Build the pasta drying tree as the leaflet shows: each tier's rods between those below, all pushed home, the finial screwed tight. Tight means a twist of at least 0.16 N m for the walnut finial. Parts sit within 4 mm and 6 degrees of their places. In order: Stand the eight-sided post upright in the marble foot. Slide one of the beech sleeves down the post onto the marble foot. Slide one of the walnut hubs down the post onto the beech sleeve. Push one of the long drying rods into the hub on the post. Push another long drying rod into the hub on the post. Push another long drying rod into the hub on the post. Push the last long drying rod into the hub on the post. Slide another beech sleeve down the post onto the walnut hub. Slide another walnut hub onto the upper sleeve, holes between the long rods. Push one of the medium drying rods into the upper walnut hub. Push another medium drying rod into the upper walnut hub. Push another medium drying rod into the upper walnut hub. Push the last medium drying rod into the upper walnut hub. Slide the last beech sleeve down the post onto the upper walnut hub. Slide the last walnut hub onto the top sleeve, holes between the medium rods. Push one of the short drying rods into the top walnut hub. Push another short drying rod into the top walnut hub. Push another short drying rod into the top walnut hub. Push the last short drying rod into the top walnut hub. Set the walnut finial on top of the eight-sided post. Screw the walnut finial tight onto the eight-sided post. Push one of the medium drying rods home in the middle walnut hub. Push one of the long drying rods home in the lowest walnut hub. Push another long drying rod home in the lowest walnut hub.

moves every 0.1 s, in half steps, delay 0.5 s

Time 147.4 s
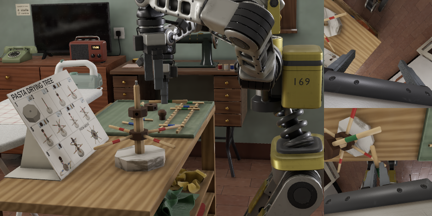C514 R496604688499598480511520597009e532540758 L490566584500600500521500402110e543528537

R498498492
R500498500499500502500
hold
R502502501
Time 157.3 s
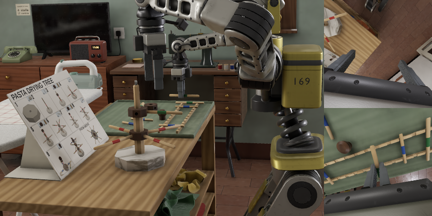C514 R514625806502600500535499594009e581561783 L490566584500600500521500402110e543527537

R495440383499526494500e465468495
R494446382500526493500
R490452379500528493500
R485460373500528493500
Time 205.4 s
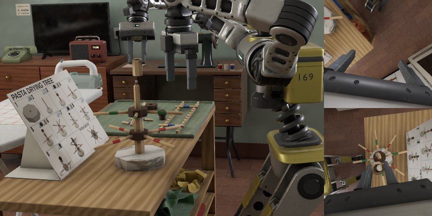C514 R476567677496589454400500508029e522527759 L507566581500600500540500408110e568527544

R498522474
R498528492
R500528500
R500522500
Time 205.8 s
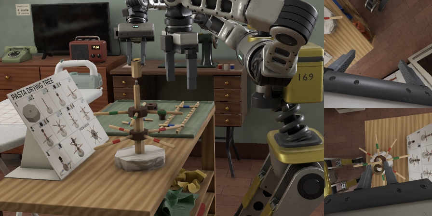C514 R475568671496588452400500508029e520527756 L507566581500600500540500408110e568527544

R500512500
hold
hold
hold
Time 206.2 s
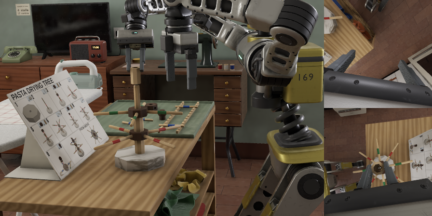C514 R475572666496586450400500508029e517528754 L507566581500600500540500408110e568527544

R500524500
R500550500e495512504
R500566500e494516505
R502566501
R502554501
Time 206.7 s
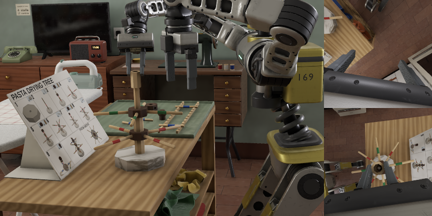C514 R475575666496586450400500508029e517530754 L507566581500600500540500408110e568527544

R500534500
R500516500
hold
hold
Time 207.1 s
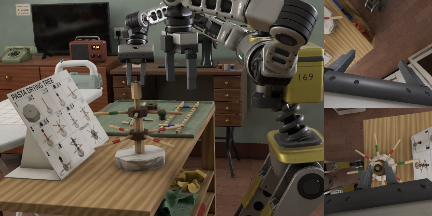C514 R475587666496586450400500508029e515533755 L507566581500600500540500408110e568527544

hold
R500500500500500500515
hold
hold
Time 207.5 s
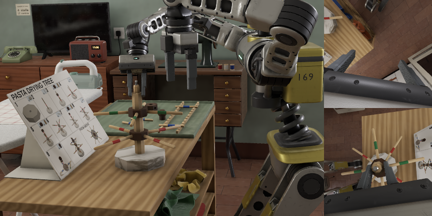C514 R475592666496586450400500508029e514535755 L507566581500600500540500408110e568527544

hold
R501490506
R501474516
R501462523
R502458526
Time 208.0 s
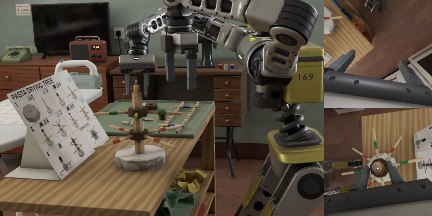C514 R475592666496586450400500508044e514535755 L507566581500600500540500408110e568527544

R501466520
hold
hold
hold
R500500500
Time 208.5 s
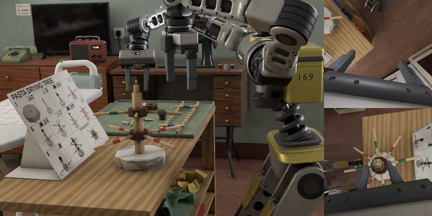C514 R475587669496586450400500508044e516534757 L507566581500600500540500408110e568527544

R499500504500502500500
R500506524505512493500
R502516550509524487500
R503524577514536480500e530490530
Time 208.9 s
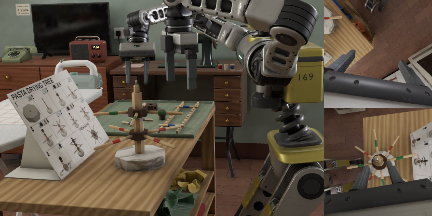C514 R475583671496586450400500508044e518533759 L507566581500600500540500408110e568527544

R504528597514548476500e537490535
R503530606517554475500
R502532610519556476500
R504532612520556478500
R505532610519556479500
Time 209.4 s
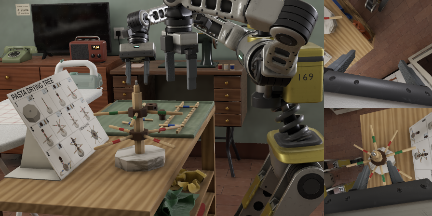C514 R476584677496588453402504517044e520533761 L507566581500600500540500408110e568527544

R503532609520558482500e531518536
R502532610520558485500e529534539
R504532612519558486500e528534536
R504532612520560489500e529532532
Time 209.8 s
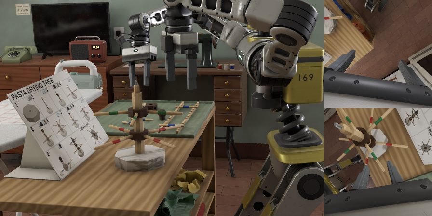C514 R476590699496594465417517554044e528532770 L507566581500600500540500408110e568528544

R504532612520560492500e527538531
R504532612522560493533e527538528
R502530610521560495500e526530523
R503530609521560497500e525530520
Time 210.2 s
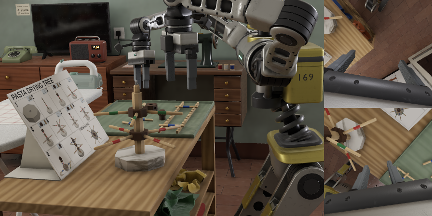C514 R477597722498598480450516585044e535536778 L507566581500600500540500408110e568528544

R502530610521560502500
R504530612522560503500
R504530612521560505500e520526514
R503530609522558507500
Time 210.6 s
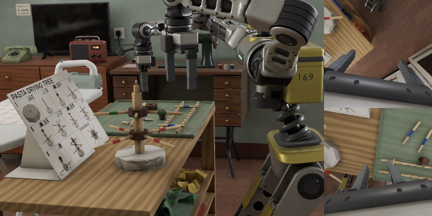C514 R478604746499600495493505600061e541544785 L507566581500600500540500408110e568527544

R503530609522558510500
R502528610521558512500
R504528612521558515500
R504528612522556517500
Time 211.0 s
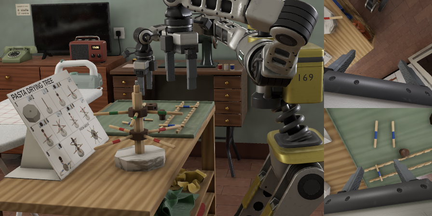C514 R479611770500600510537491592077e546549788 L507566581500600500540500408110e568528544

R503528609521556519500
R501528608522556520500
R501528605521552522500
R500526599521548522500
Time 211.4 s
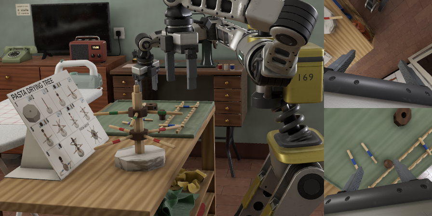C514 R479617794501597525573482566077e549554790 L507566581500600500540500408110e568528544

R502518579518538520500
R499512555511526515500
R498506528506512509500
hold
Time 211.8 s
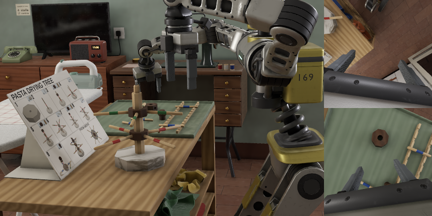C514 R480624820503591541597488521077e548558790 L507566581500600500540500408110e568528544

hold
R500500500500500500500
hold
R500504500
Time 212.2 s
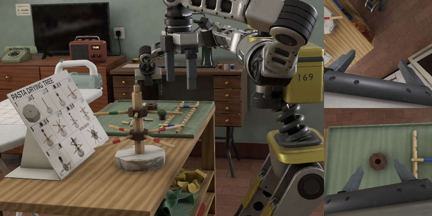C514 R481628835503587549600499496077e546560790 L507566581500600500540500408110e568528544

R499524504
R499546512
R501558513
R500556510
R500546507
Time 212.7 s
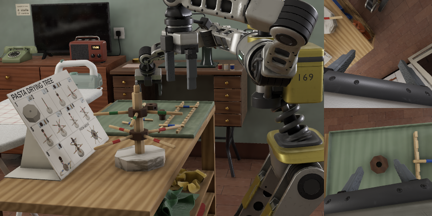C514 R481628836503587550600500495077e546560790 L507566581500600500540500408110e568528544

R499532504
R501516503
R500506500
hold
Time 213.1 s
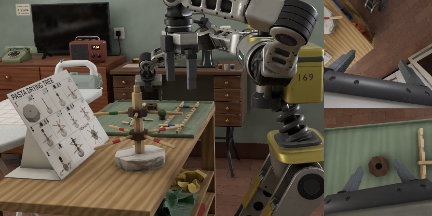C514 R481636838503587550600500495077e543563788 L507566581500600500540500408110e568528544

hold
R500500500500502500460
R500500500500502500460
R500500500500500500460
